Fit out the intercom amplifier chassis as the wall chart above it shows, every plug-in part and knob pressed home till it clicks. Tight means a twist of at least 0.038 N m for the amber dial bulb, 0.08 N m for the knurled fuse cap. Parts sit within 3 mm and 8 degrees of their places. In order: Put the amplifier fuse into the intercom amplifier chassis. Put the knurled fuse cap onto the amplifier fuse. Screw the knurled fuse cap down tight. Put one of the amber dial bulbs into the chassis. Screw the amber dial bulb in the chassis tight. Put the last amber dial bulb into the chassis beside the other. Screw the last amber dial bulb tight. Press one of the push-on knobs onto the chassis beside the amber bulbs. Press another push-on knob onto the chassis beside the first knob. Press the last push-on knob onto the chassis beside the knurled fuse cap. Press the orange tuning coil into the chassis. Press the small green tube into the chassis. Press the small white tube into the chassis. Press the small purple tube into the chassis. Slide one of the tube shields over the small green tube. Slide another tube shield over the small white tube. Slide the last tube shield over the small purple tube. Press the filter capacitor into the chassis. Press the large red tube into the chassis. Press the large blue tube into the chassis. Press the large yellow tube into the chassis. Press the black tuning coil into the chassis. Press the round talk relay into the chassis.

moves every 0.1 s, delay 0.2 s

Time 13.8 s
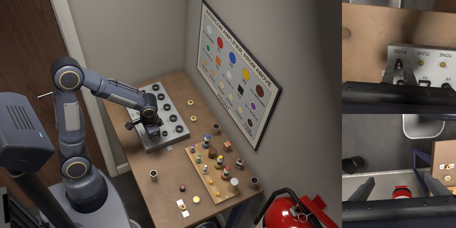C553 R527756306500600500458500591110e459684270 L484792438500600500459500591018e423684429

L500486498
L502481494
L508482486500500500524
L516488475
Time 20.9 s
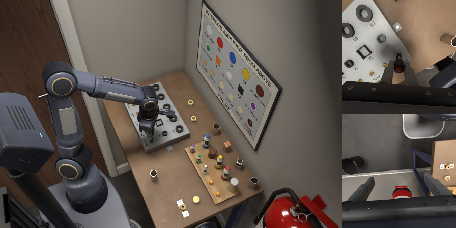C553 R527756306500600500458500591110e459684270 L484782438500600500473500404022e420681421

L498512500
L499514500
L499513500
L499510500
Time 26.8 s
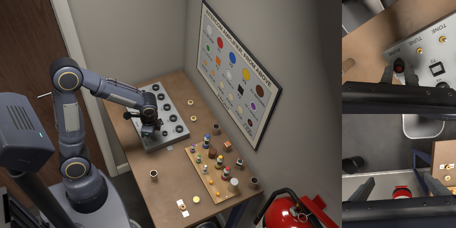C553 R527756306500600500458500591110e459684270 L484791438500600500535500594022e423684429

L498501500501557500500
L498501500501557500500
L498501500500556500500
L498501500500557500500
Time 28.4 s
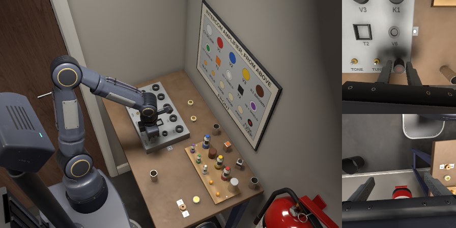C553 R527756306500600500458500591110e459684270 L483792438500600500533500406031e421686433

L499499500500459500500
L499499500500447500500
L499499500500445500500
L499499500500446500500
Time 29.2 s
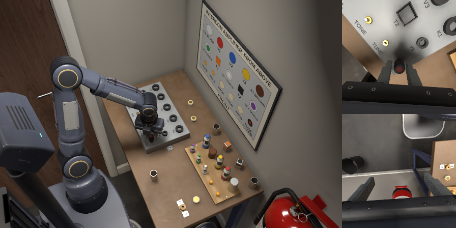C553 R527756306500600500458500591110e459684270 L483792438500600500600500494031e422685431

L499499500500446500500
L499499500500446500500
L499499499500446500500
L499500500500445500500
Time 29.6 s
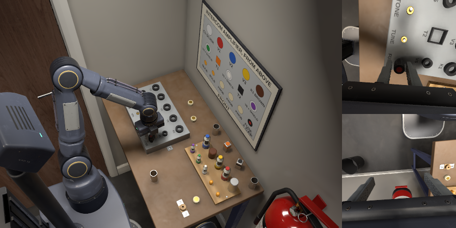C553 R527756306500600500458500591110e459684270 L483792438500600500575500566031e422684429

L499500500500446500500
L499500500500447500500
L499499499500446500500
L499499499500445500500
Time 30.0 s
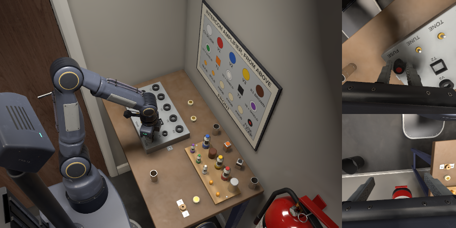C553 R527756306500600500458500591110e459684270 L483792438500600500507500600031e423684428

L499499500500445500500
L499500500500446500500
L499500500500446500500
L499499499500446499500
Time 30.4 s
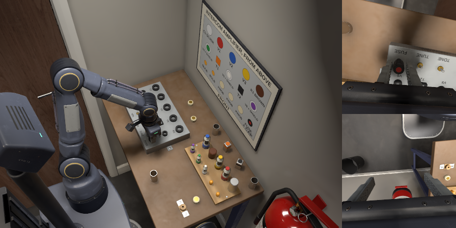C553 R527756306500600500458500591110e459684270 L483792439500600500434500575031e424683427

L499499499500445499500
L499499499500446500500
L499500500500446500500
L499500500500446500500
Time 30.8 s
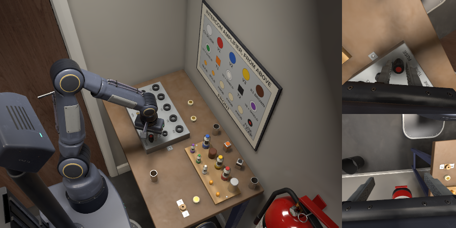C553 R527756306500600500458500591110e459684270 L483792438500600500400500507031e425683425

L499500500500445500500
L500499500500446500500
L499499500500447500500
L499499500500446499500
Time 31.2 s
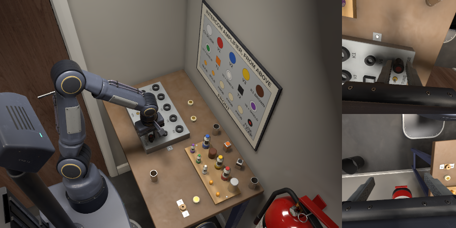C553 R527756306500600500458500591110e459684270 L483792438499600500425500434031e426682423

L499500499500449499500
L499500499500467500500
hold
L499499500500498500500
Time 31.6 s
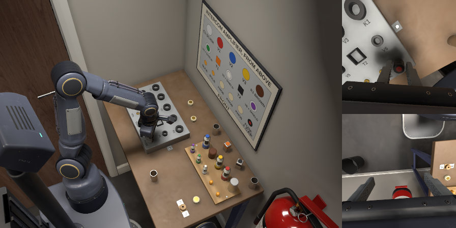C553 R527756306500600500458500591110e459684270 L483792438500600500488500401031e427682421

L499499500500500500469
hold
hold
hold
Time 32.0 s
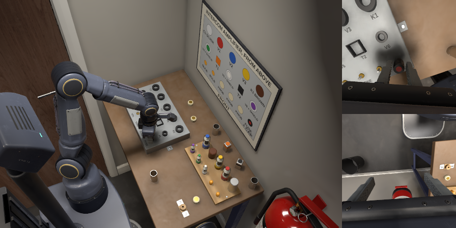C553 R527756306500600500458500591110e459684270 L483792438499600500492500400026e427682421

hold
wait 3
L499500500500523500500
L499500500500546500500
L499500500500557499500
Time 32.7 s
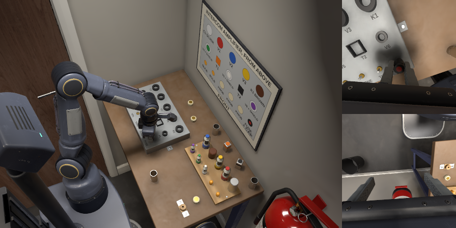C553 R527756306500600500458500591110e459684270 L483792438499600500481500402022e427682421

L499500499500556499500
L499500499500557500500
L499500499500557500500
L499500499500557500500
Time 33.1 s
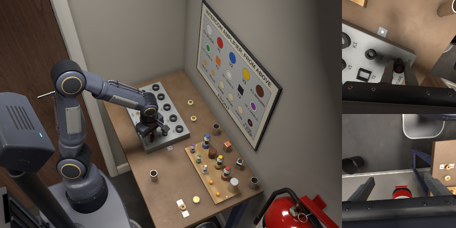C553 R527756306500600500458500591110e459684270 L483792439500600500415500447022e426683424

L499500499500556500500
L498500499500557500500
L498500499500557500500
L498500499500557500500
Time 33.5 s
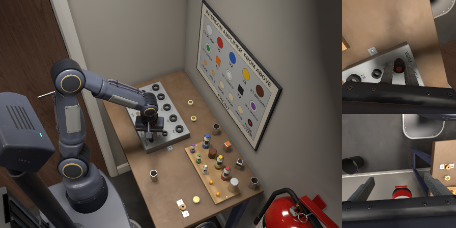C553 R527756306500600500458500591110e459684270 L484792439500600500404500526022e425683426

L498500499500558500500
L498500499500557500500
L498500499500557500500
L498500499500557500500
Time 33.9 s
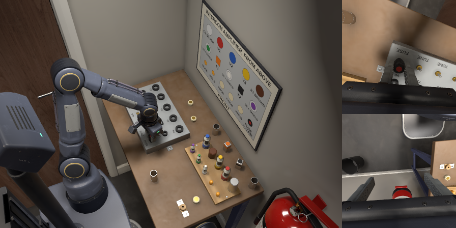C553 R527756306500600500458500591110e459684270 L484792438500600500454500589022e424684427

L498500499500557500500
L498500500500556500500
L498500500500558500500
L498500500500557500500
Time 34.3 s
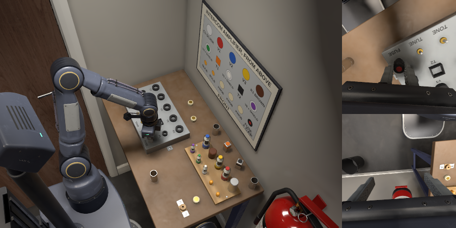C553 R527756306500600500458500591110e459684270 L484792438500600500534500594022e423684429

L498500500500556500500
L498500500500556500500
L498500500500554500510
L498500500500535500509
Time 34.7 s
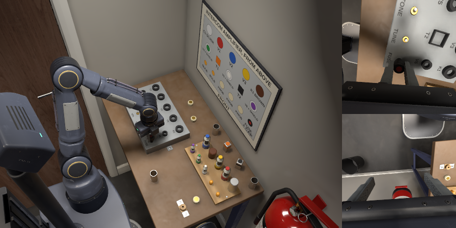C553 R527756306500600500458500591110e459684270 L484792438501600500592500539022e422685430

hold
hold
L500499500500496500500
L499499500500477500500
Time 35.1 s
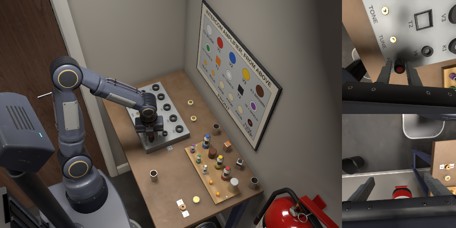C553 R527756306500600500458500591110e459684270 L483792438500600500600500509032e422685431

L499499500500456500500
L499499499500444500500
L499499500500444500500
L499500500500444500500
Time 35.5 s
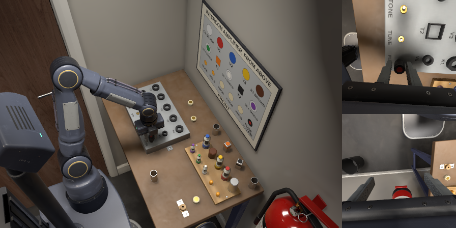C553 R527756306500600500458500591110e459684270 L483792438500600500582500558031e422685430

L500500500500444500500
L499499499500443500500
L499499500500443500500
L499499500500443500500
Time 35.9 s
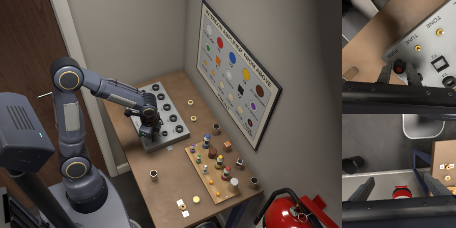C553 R527756306500600500458500591110e459684270 L483792438500600500513500599031e423684429

L499500500500444500500
L499500499500443500500
L499500499500443500500
L499499500500442500500
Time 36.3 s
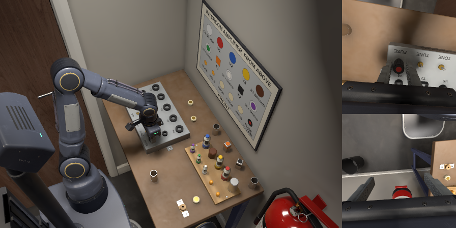C553 R527756306500600500458500591110e459684270 L483792438500600500437500578031e424684427

L499499500500443499500
L499499500500443499500
L499500499500444500500
L499500499500442500500
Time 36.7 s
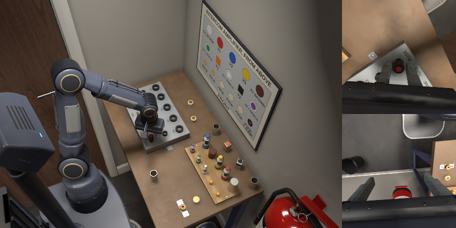C553 R527756306500600500458500591110e459684270 L483792438500600500400500506031e425683425

L499499500500444500500
L499499500500443500500
L499499500500443499500
L499500499500442499500
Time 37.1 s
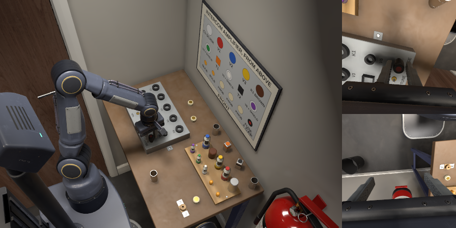C553 R527756306500600500458500591110e459684270 L483792438499600500428500430031e426682423

L499500499500448500500
L499499500500466500500
L499499500500487500500
hold
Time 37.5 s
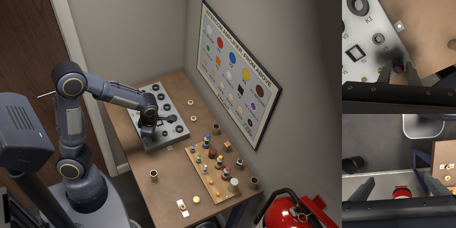C553 R527756306500600500458500591110e459684270 L483792438500600500490500400031e427682421

L499500500500500500469
hold
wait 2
L499499499
hold
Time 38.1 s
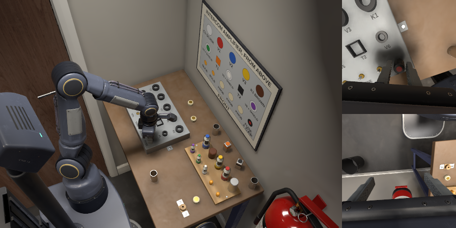C553 R527756306500600500458500591110e459684270 L483792438500600500492500400024e427682421

hold
hold
L499499500500523500500
L499499500500546500500
L499499500500556500500
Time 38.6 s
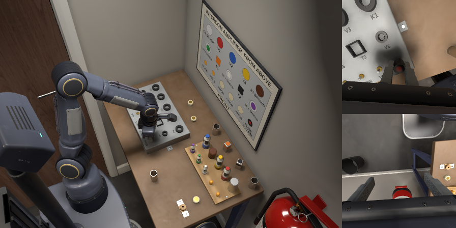C553 R527756306500600500458500591110e459684270 L483792438500600500489500401022e427682422

L499499499500557500500
L499499499500556500500
L499499499500558500500
L499499499500558500500
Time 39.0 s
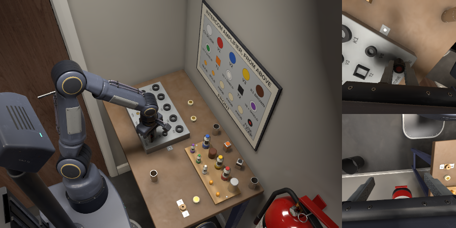C553 R527756306500600500458500591110e459684270 L483792439500600500421500438022e426683424

L499499499500556500500
L499499499500557500500
L498499499500557500500
L498499499500558500500
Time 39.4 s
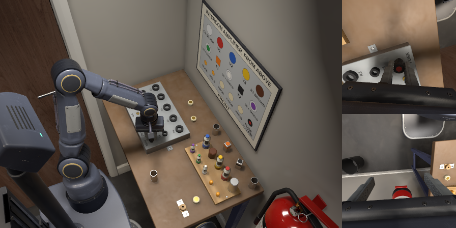C553 R527756306500600500458500591110e459684270 L484792439500600500401500516022e425683426

L498499499500557500500
L498499499500558500500
L498499499500558500500
L498499499500556500500
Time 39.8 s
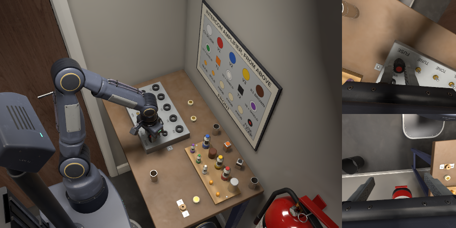C553 R527756306500600500458500591110e459684270 L484792439500600500446500584022e424684428

L498499499500556501500
L498499500500557501500
L498499500500557500500
L498499500500558500500
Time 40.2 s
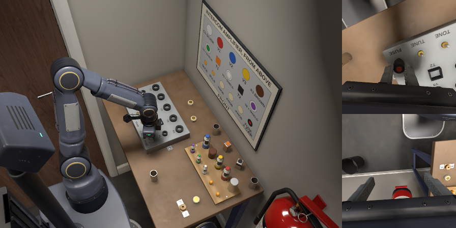C553 R527756306500600500458500591110e459684270 L484792438500600500524500597022e423684429

L498499500500556501500
L498499500500557501500
L498499500500554500510
L498499500501534500509
